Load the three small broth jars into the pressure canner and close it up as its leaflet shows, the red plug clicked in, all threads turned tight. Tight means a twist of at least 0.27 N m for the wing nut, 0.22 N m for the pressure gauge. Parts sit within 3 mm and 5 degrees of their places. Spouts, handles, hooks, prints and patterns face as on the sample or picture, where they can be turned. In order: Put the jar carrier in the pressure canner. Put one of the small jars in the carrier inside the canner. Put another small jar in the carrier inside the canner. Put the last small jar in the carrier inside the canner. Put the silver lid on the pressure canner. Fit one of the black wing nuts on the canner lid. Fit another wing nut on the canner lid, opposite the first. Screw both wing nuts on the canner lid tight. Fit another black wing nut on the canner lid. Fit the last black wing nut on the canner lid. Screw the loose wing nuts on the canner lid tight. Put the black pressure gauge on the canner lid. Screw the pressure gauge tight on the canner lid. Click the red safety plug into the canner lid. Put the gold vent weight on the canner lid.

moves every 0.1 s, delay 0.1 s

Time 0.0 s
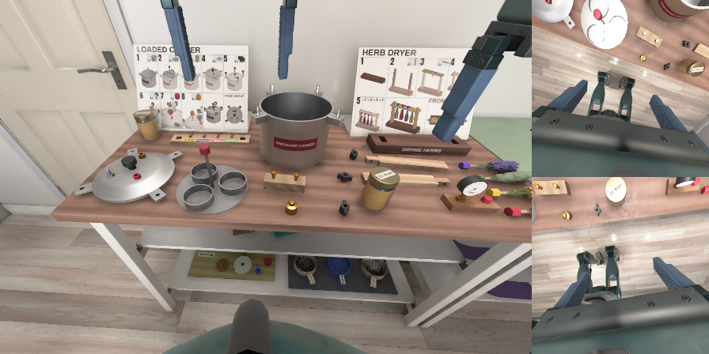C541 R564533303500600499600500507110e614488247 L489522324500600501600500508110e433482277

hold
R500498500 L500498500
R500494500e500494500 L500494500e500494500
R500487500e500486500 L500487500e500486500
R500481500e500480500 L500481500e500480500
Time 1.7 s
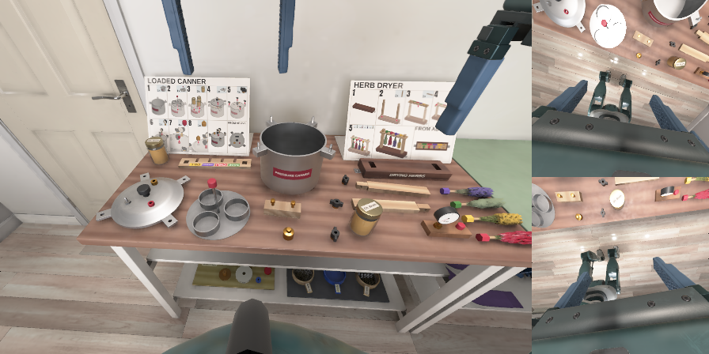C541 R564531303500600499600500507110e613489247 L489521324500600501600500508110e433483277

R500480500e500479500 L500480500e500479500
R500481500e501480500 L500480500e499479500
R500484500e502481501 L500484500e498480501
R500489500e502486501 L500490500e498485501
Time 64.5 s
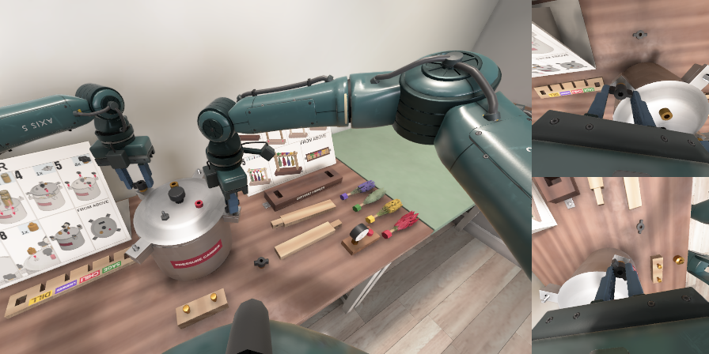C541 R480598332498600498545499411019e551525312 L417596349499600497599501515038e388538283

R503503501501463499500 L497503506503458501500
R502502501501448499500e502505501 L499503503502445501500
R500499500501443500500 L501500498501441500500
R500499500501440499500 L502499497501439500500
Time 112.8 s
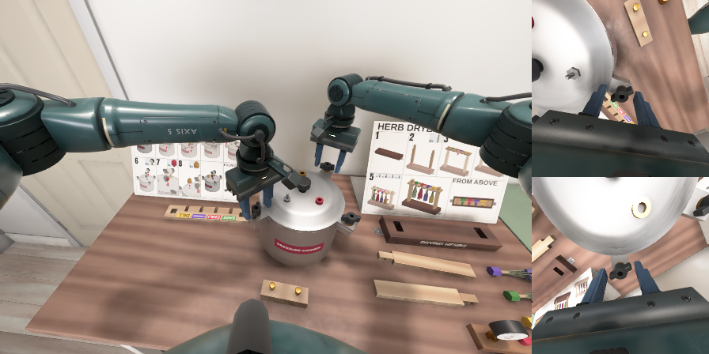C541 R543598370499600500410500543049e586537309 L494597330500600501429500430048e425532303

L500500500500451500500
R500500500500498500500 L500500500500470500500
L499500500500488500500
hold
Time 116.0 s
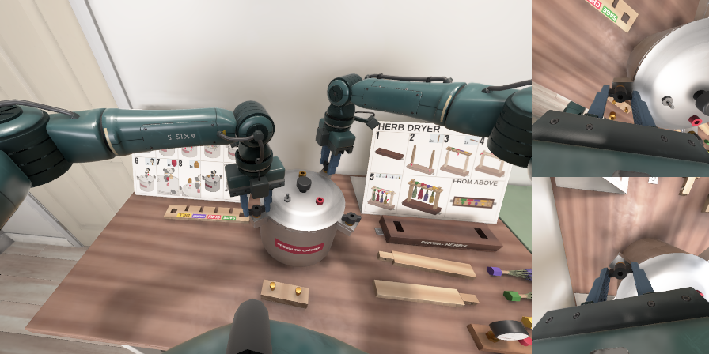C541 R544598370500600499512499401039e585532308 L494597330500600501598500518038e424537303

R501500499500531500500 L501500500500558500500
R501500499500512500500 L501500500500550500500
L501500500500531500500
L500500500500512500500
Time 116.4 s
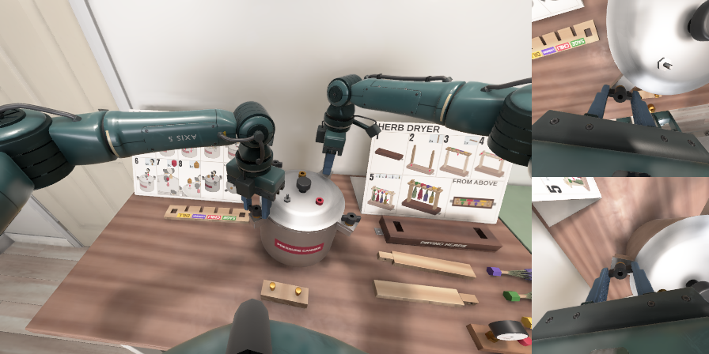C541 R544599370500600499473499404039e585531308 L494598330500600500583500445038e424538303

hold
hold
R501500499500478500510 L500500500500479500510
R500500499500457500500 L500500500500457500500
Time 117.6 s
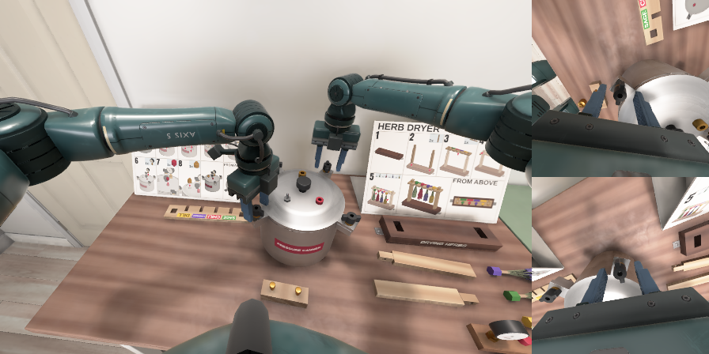C541 R544598370500600500599500486049e586534308 L494597330501600500548499588048e424537303

R500500500500439500500 L500500500499439500500
R499500500500440500500e499499500 L500500500499440500500
R499501500500439500500 L500501500500439501500e502495500
R499499501500439500500 L500500500500439501500
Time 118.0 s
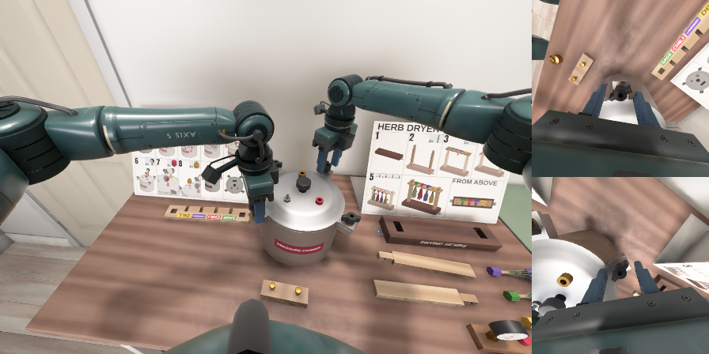C541 R544598370500600499574501568049e586535308 L494597330501600500463500593048e424536303

R500499500500439500500 L501499500500439500500
R500501500500439500500 L500500500500439500500
R500501500500439500500e500501500 L500500500500439500500
R500500500501439500500 L500500500500439500500
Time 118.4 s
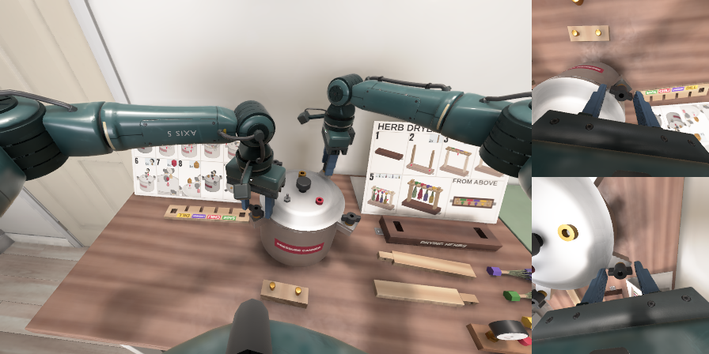C541 R544598370500600499495501600049e586536309 L494597330500600501405500530048e425534303

R500499500501439500500 L500500500500439500500
R500500499500441500500 L500500500500441500500
R500500500500443500500e499500501 L500500501500443500500
R500500500500449500500 L500500501499449500500e503494500
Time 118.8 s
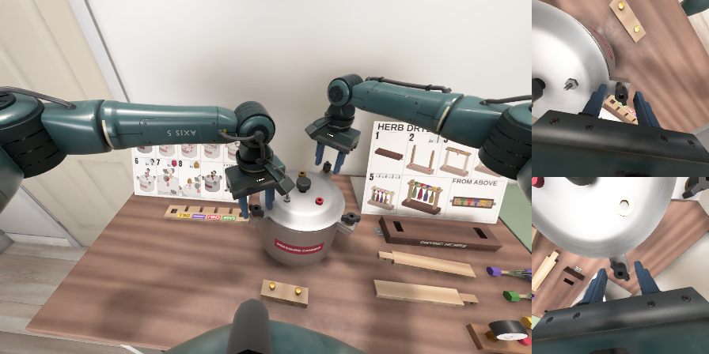C541 R543598370500600499421500561049e586537309 L494597330500600501415501447048e425533303

R500500500500468500500 L500500500499468500500
R500500500500487500500 L500500500500487500500
R500500500
hold
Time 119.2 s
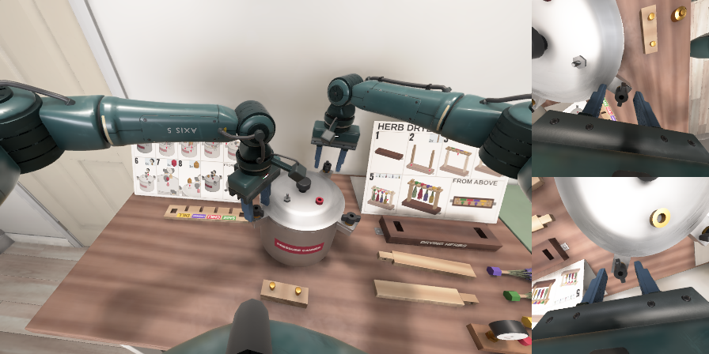C541 R543598370500600499403500526049e586537309 L494597330500600501442501419048e425531303

R500500500500501500460 L500500500500501500460
R500500500500501500460 L500500500500501500460
R500500500500500500460 L500500500500500500460
R500500500500500500461 L500500500500500500461
R500500500
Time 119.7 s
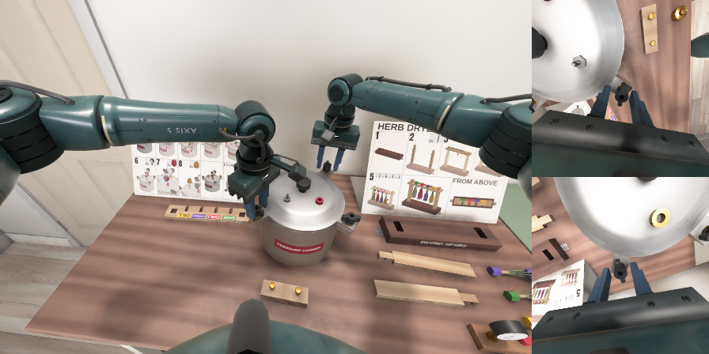C541 R543598370500600499404500526031e586537309 L494597330500600501441501419029e425531303

hold
R500501500500503500500 L501500501500503500500
R500501500500521500500 L501500501500521500500
R500501500500541500500 L501500501500541500500
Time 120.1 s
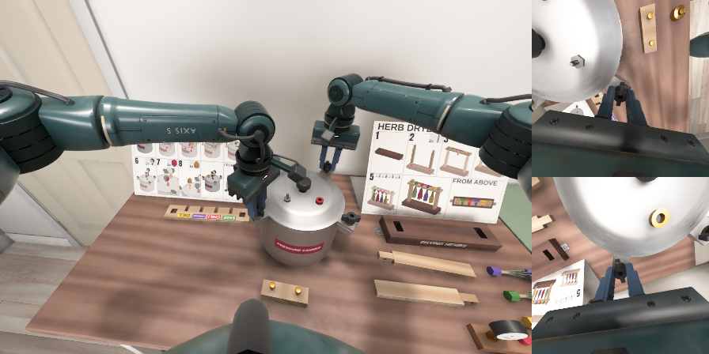C541 R544598370500600500404500528020e586537309 L494597329500600500440500420020e425531303

R501501500500553500500e500497500 L501500501500554500500
R501501500500558500500 L501500501500559500500
R501501500500561500500 L501500501500562499500
R501501500500562500500e500497500 L501500501500563499500
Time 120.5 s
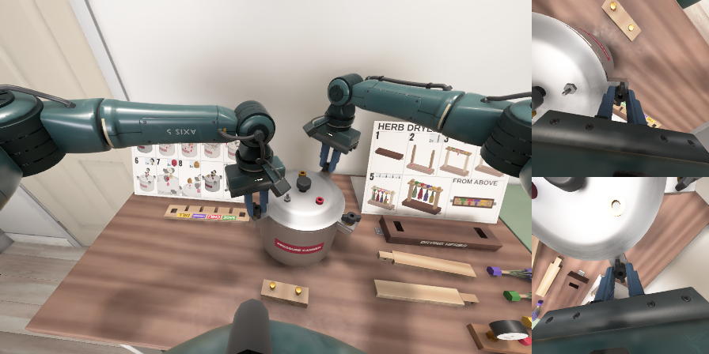C541 R544598370500600500443500582020e586536309 L494597329500600500403500476020e425533303

R501501500500561500500 L502500501500562499500
R501501500500561500500 L502500501500562499500
R501501500500562500500e501498499 L502500501500562499500
R501501500500561500500 L502500501500562499500
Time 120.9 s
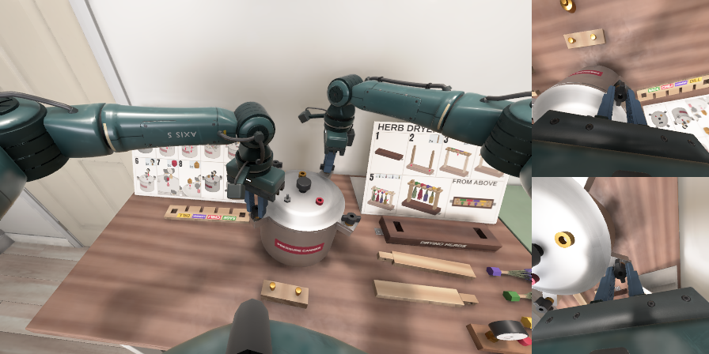C541 R544598370500600500528500596020e586536309 L493598329500600500420499560020e425535303

R501501499500561500500e500497500 L502500500500561499500
R501501499500561500500 L502500500500561499500
R501501499500560500500e501495498 L502500500499561499500
R501501499500560500500 L502500500499562499500
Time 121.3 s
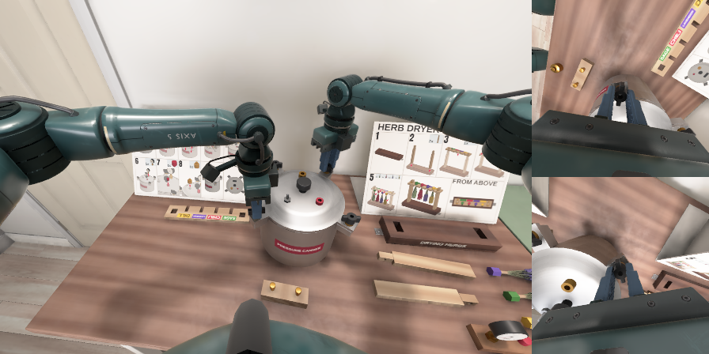C541 R544598370500600500592500539020e586535308 L493598329500600501495499600020e424536303

R501501499500562500500 L502500500499563499500
R501501499500562500500e501497499 L502500500499562499500e500500500
R501501499500561500500 L502500500499561499500
R500501499500562500500 L501500500499563500500
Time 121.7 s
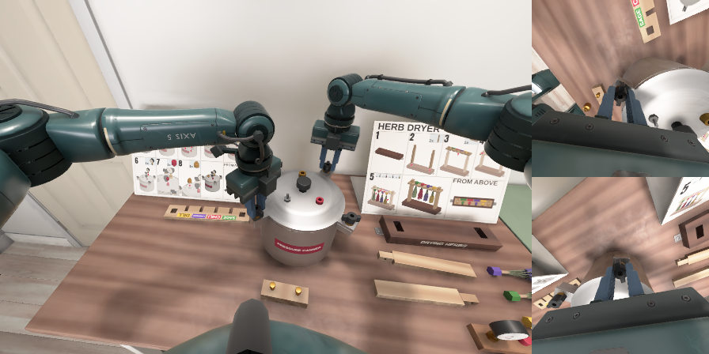C541 R544598370500600500589500455020e585534308 L493598330500600501573500568020e424537303

R500501499500562500500e500494498 L501500500499562500500
R500501499500560500500 L501500500499561500500
R500501499500557500500 L501500500500558500500
R500501499500551500500 L501500500500552500500
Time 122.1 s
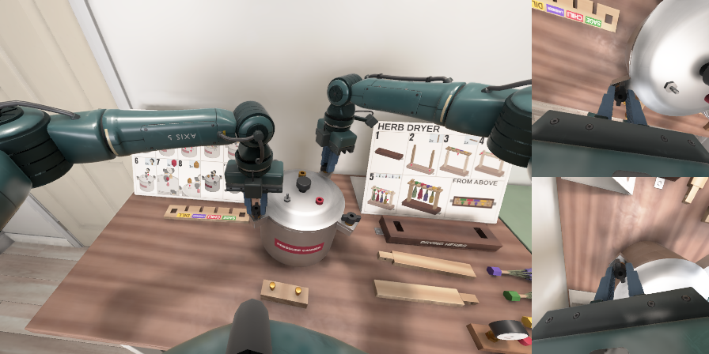C541 R544598370500600499522499402020e585532309 L493597330500600500599500486020e424538303

R500501499500533500500 L501500500500532500500
L501500500500512500500
hold
hold
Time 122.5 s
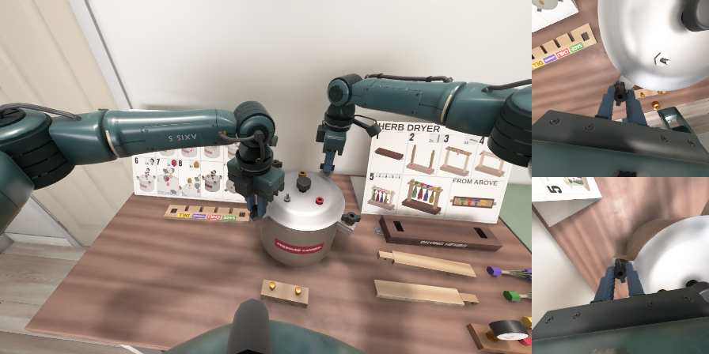C541 R544598370500600499473499404020e585532308 L494597330500600500581501441020e424538303

R500500499500478500528e500498500 L500500500500478500528
R500500499500455500500 L500500500500455500500
R500500499500442500500 L500500499499442500500
R501500500500439500500e502503500 L500500499499440500500e501495499
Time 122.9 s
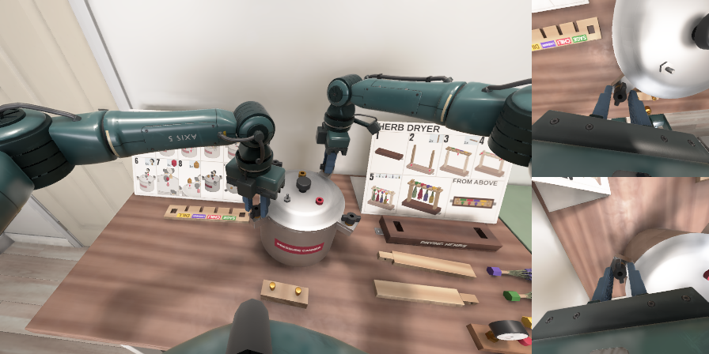C541 R544598370500600499503499400030e585532308 L494598330500600501594500467034e424538303

R501500501500439500500 L500499500500439500500
R500499501500440500500 L500499500500440500500
R500500501500440500500e500502500 L500500500500440500500
R500500500500440500500 L500500500500439500500
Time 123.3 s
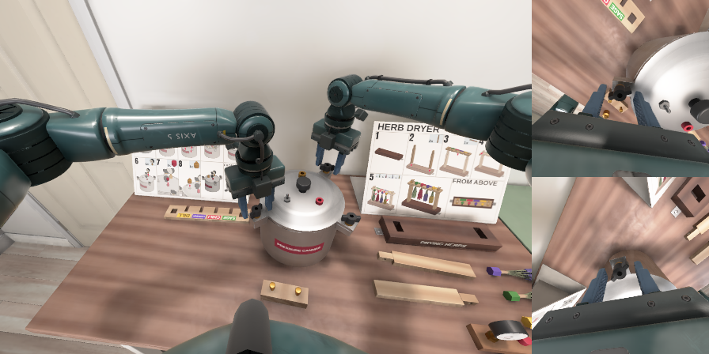C541 R544598370500600500579500439048e586534309 L494597329500600500586500551048e424537303

R500500500500440500500 L501500500500439500500
R500500500500438500500e501504500 L500500499499439500500
R500500501500439500500 L500500500499440500500
R500500500500439500500e500500500 L500500500500439501500
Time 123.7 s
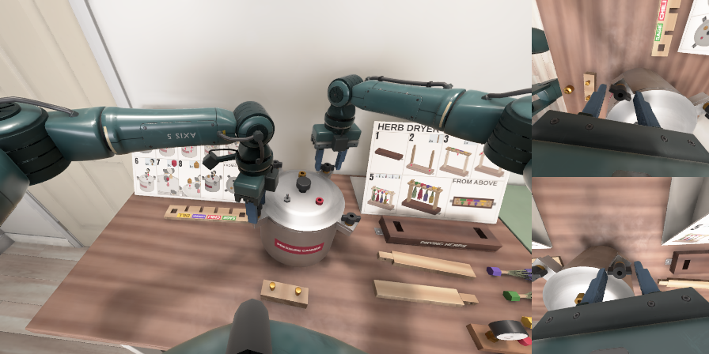C541 R544598370500600500598500521048e586535308 L494598329501600500516500599048e424536303

R500500500500439500500 L501500500500439501500
R500499500500439500500 L501500500500439500500
R500500500500440500500e500501500 L500500501500439500500
R499501500500439500500 L499500501500439500500e502492500
